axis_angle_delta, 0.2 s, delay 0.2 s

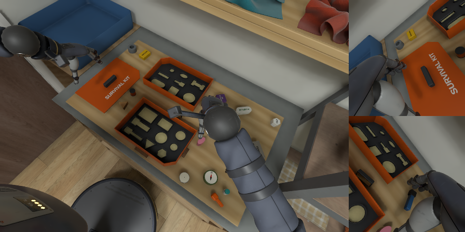R 497 -272 129, 0 0 -100, 98 17 0, 96, tips 15 -12 123, 21 106 124, 4 106 125, -13 107 122, -28 104 102. L 521 188 130, 0 0 -100, -99 17 0, 96, tips 15 12 123, 21 -106 124, 4 -106 125, -13 -107 122, -28 -104 102. Base. Camera 220 -258 642, 44 13 -89, 37 -93 4

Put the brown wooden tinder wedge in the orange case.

right position: 0.0 0.1 0.0
left position: 0.0 0.1 0.0; rotation: -0.21 -0.96 0.20 0.1
base: 1.2 -0.1 -9.8
